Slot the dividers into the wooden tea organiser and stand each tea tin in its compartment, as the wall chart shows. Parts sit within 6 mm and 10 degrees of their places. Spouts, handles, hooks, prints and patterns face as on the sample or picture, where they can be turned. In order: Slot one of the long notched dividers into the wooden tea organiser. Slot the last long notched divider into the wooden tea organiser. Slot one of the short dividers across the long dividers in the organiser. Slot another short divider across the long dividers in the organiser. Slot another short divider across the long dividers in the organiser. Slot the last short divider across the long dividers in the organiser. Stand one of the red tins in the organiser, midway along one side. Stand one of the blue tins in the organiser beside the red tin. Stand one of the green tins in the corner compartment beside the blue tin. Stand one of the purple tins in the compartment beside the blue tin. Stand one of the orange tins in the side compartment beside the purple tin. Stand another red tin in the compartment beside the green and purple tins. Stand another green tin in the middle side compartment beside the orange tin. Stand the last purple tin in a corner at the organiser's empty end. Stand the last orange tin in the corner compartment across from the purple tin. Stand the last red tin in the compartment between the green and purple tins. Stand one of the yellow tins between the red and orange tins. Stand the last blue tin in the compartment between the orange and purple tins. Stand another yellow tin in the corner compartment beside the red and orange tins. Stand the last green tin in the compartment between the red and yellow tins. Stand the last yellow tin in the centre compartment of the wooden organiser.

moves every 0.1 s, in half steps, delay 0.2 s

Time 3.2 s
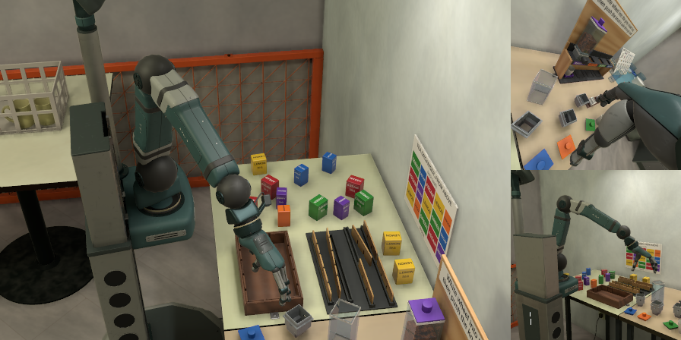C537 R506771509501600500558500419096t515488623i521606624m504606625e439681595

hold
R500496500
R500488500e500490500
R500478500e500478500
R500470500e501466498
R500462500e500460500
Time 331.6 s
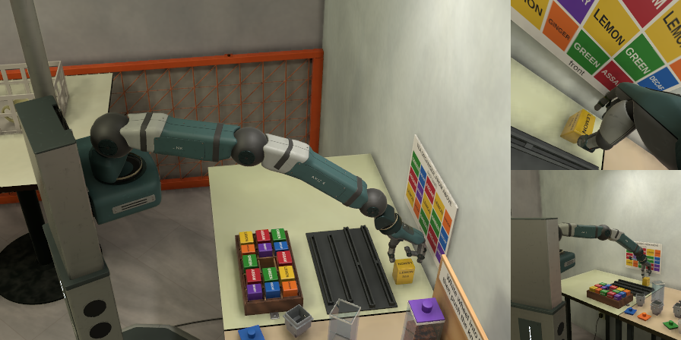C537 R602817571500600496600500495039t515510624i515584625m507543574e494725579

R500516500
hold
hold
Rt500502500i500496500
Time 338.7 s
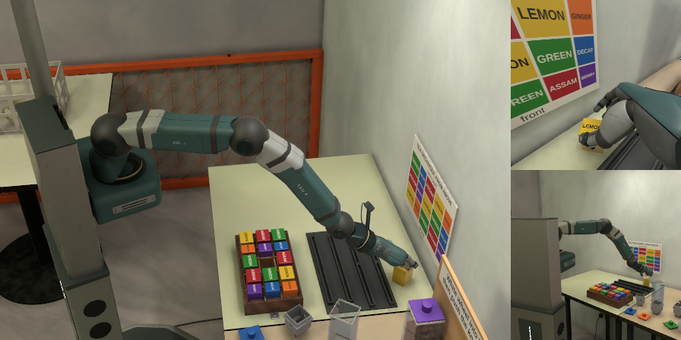C537 R601814570554572544564500423031t515515625i515579625m506543574e494715575

R500526500
R500516500501500498500
hold
hold
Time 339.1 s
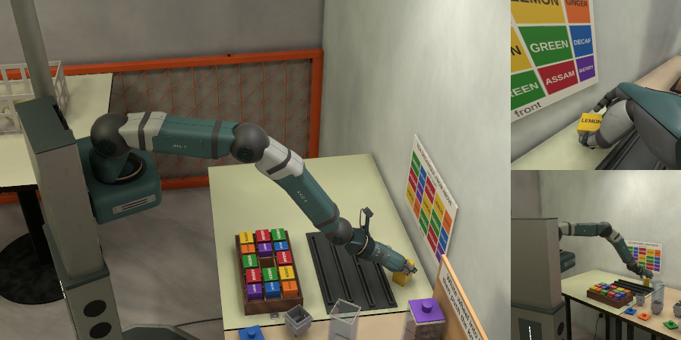C537 R601820570555570545563500422031t515515625i515579625m506543574e494720576

Rt500504500i500497500
Rt500505500i500495500
Rt500505500
Rt500504500i500495500
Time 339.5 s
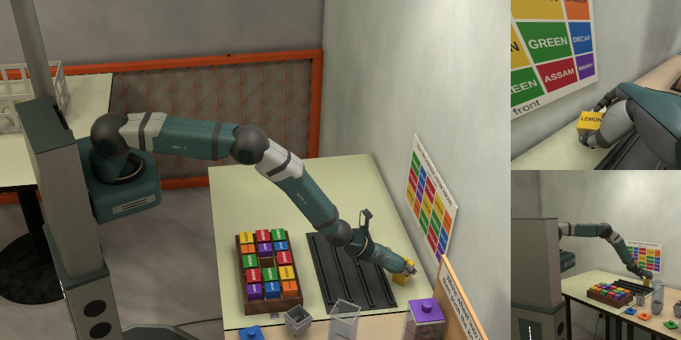C537 R601821570556570545562500422028t515517625i515576625m506543574e494720576

Rt500504500i500495500
Rt500504500i500495500
Rt500502500i500498500
Rt500505499i501496499m500500497
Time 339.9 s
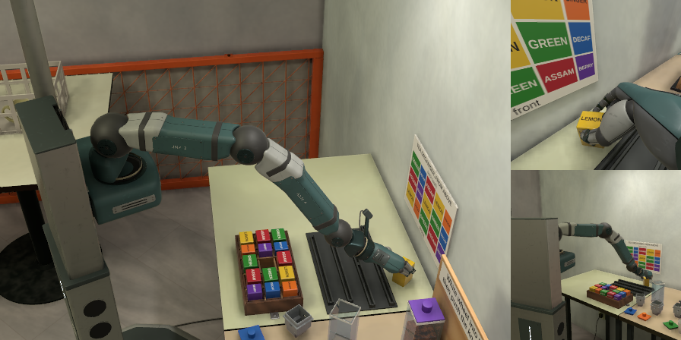C537 R601821570556570544562500422023t515520625i515573625m506543574e494720576

hold
Rt500507499i501494499m500500497
Rm500500497
Rm500500497
Rm500500497
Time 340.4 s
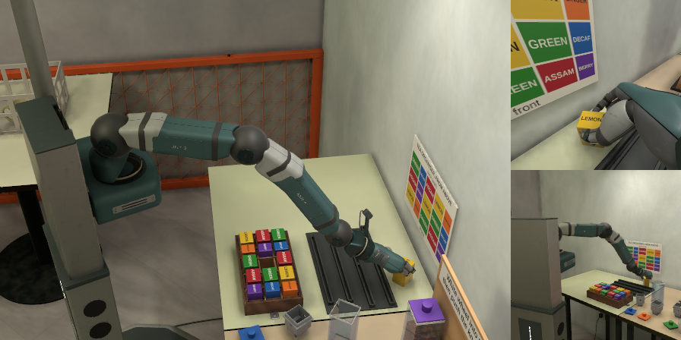C537 R601821570556570545562500422022t515521625i515572625m506543571e494720576

hold
R500498500493496506500m500501498
R502498501486488514500
R506498502478480523500
R507496503471472529500
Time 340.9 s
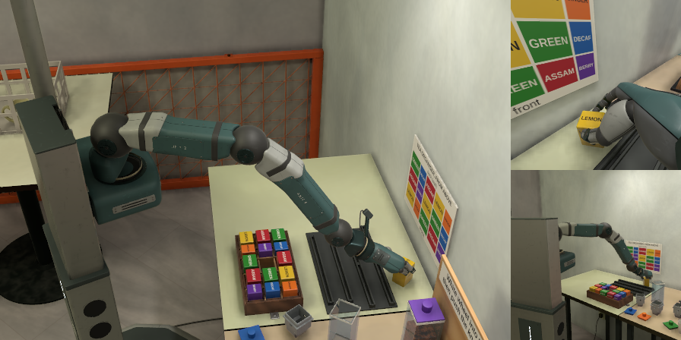C537 R601820570552573544564499424022t515521625i515572625m506544567e494719576

R507496505467466530500
R505498504466462527500
R505498504464458525500
R507498505464456520500
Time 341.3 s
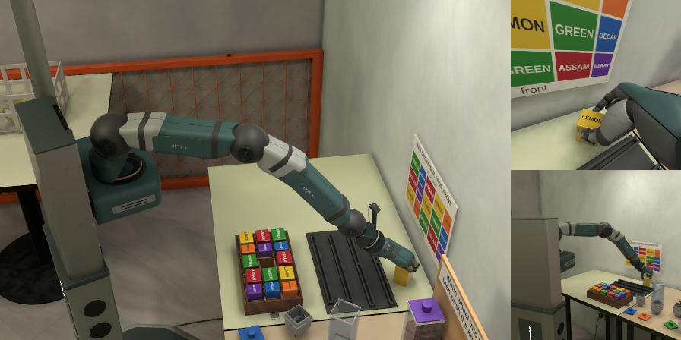C537 R602820570527590534580499440022t516522625i515572625m506545567e494720576

R507498505466454515500
R504498506465454512500
R502500507465452508500
R502500507466452504500
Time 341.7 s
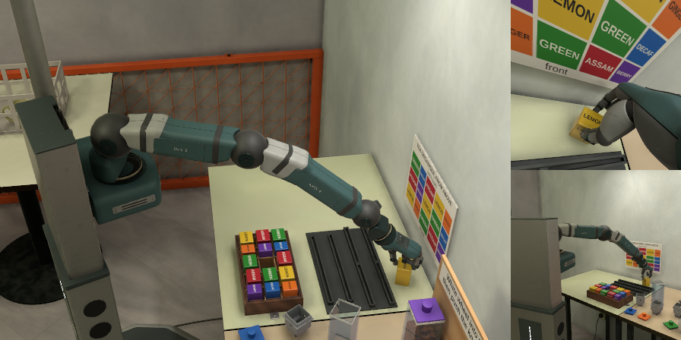C537 R602820570505599514595499470022t516522625i515572625m506545567e494727578

R500502506465454501500
R498502506466454499500
R498502506465454497500
R497500507464454492500
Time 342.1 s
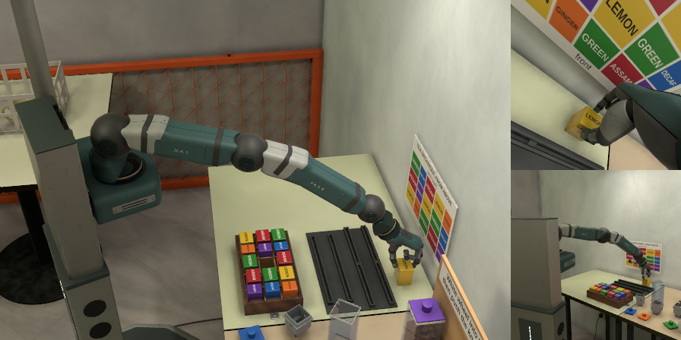C537 R602820571502599488600499505022t516522625i515572625m506545567e494727579

R496486505467460491500
R497468503473468492500
R490442503485482494500
R478420500496496499500
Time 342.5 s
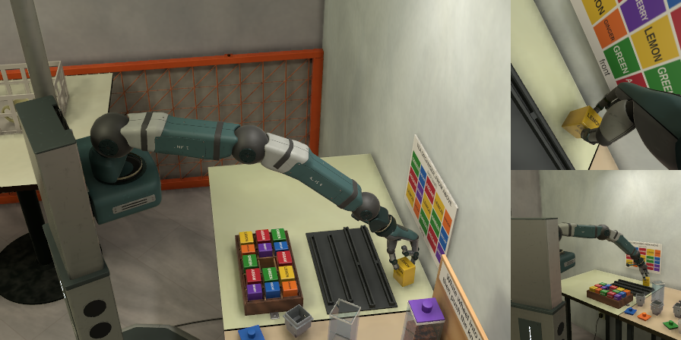C537 R602818571514593466593499537022t515522625i515572625m506545567e495719581

R445428498507508503500
R408452498513516505500
R385472497516520504500
R376482498517522505500
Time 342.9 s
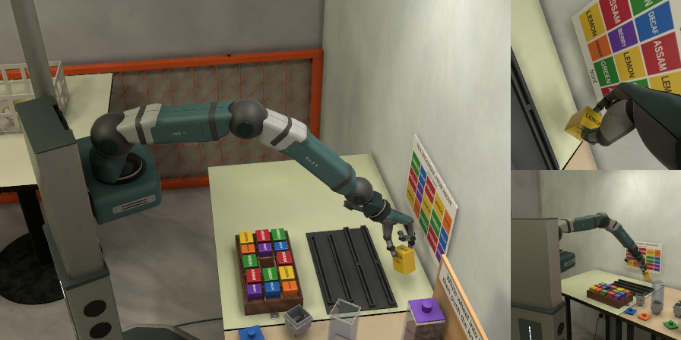C537 R593804571515592465593499538022t515522625i515572625m506545567e491695581

R373486499517520507500
R373488499515518506500
R373490501513518505500
R374492502513516505500
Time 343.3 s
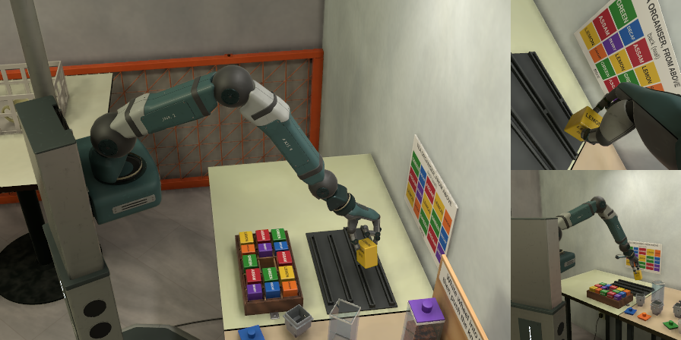C537 R566800572509596474597497524022t515522625i515572625m506545567e482675580

R376492504511516504500
R374494504511516504500
R374494504511516504500
R376494504509516504500
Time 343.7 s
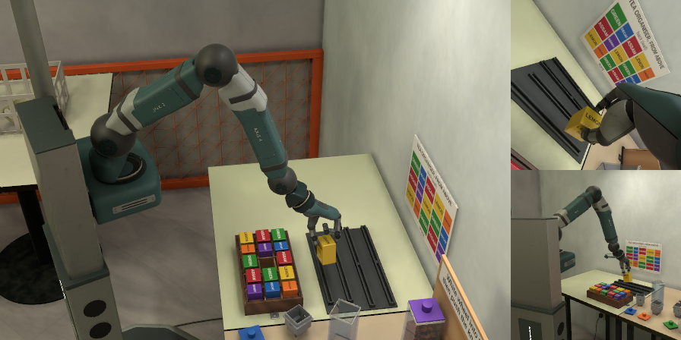C537 R539798574505598482599498512022t515522625i515572625m506545567e474664580

R384494506509514504500t501505499m500500499
R396494506507512503500
R428506504506510502500
R463520500
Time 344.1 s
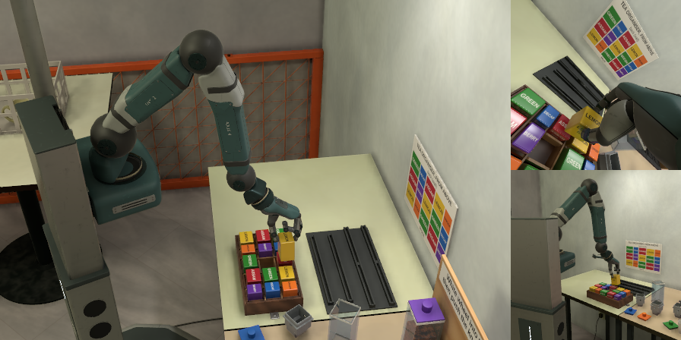C537 R513797575501599488600499502022t515522625i515572625m506545566e467657579

R490522498501502503500
R498514499
hold
hold
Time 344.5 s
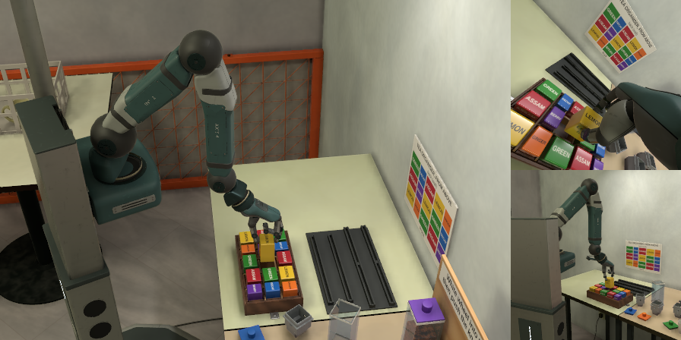C537 R505800576500600490600500498022t516521624i515572625m506545566e470659578

hold
R503512503499496502500
R503524508497494501500
R503534508497494501500
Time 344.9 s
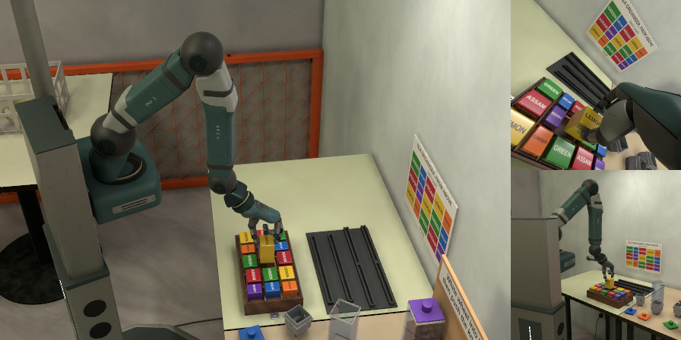C537 R505800576500600490600500498022t516521624i515572625m506545566e471660579

R502536505
R499532502
R501528498
R500526494500502500500
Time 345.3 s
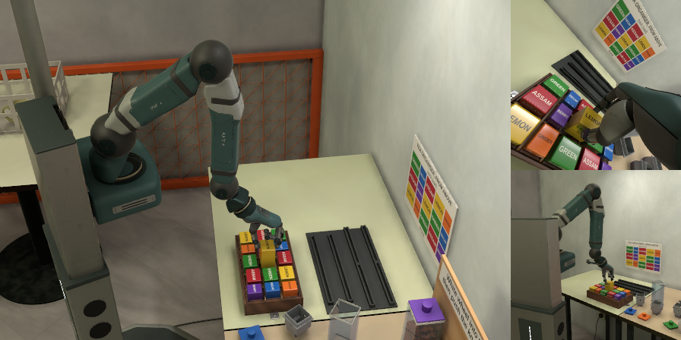C537 R506808577499599489600501502022t516521624i515572625m506545566e477667579

R499524491
R498524495
R498522499
R500514500
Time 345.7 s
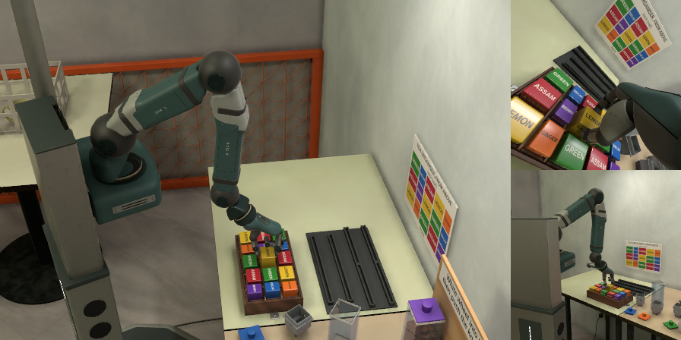C537 R506813576499599489600501501022t516521624i515572625m506545566e480673577

hold
hold
Rt500503500i500497500
Rt500500501i500499500
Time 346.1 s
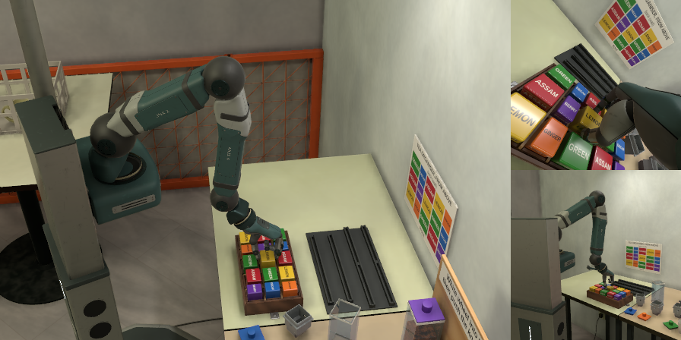C537 R506815576500599489600501501021t516522624i515571625m506545566e481674577

Rt500498500i500502500
Rt500495500i500505500
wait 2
Rt500494500i500506500
Rt500493500
Ri500507501
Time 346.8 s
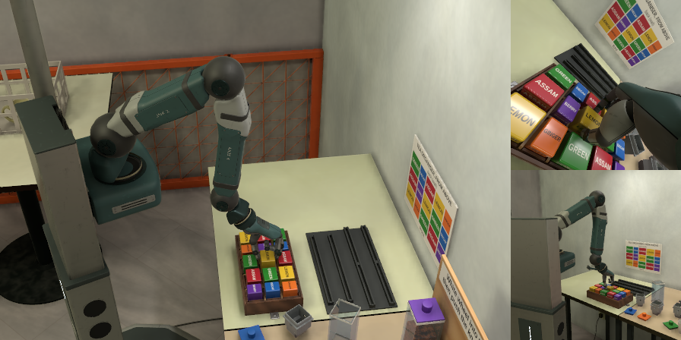C537 R506815576499599489600501501022t516521624i516572624m506545566e481674577

Rt500492501i500508501
Rt500491501i500509501
Rt500490501i500510501
hold
Rt499489501i499511501
Rt499488501i499512501
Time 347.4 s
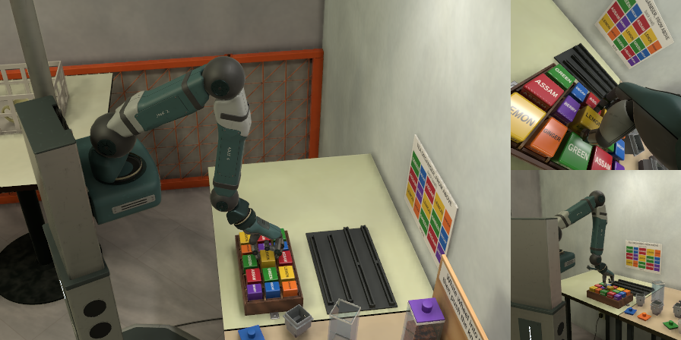C537 R506815576499599489600501501023t516521624i516572624m506545566e481674577

Rt499487501i499513501
Rt499487501i499514501
Rt499486501
R498494499t499485501i499515501
